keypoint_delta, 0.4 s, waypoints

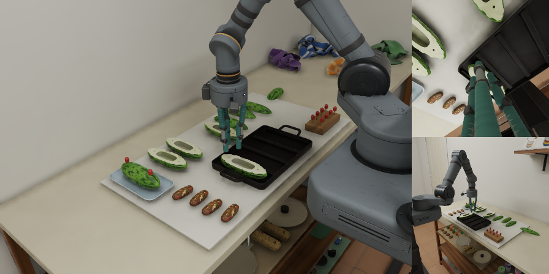R 37 587 951, 0 100 0, 66 0 75, 30. Base. Camera 671, -3 51 86, 100 6 0

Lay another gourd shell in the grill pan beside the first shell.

R379506584500500504502499502 B500500500
